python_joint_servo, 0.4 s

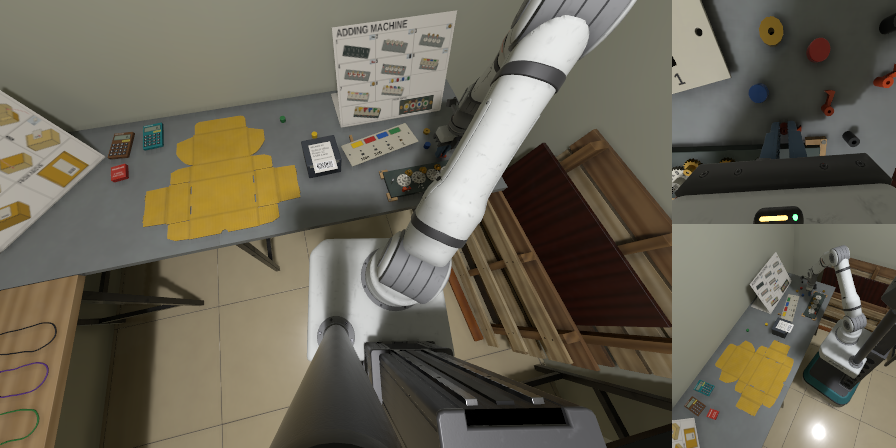R joints 28 41 107 0 32 -43, 518 -246 18, 0 1 -100, 24 -97 -1, 11. Torso joints 491. Base. Camera -20 149 696, 36 -1 -93, -1 -100 0
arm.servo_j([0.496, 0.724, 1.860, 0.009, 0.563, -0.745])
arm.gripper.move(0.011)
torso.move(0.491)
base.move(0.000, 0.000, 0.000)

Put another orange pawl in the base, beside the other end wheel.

arm.servo_j([0.502, 0.634, 1.880, 0.008, 0.633, -0.768])
arm.gripper.move(0.000)
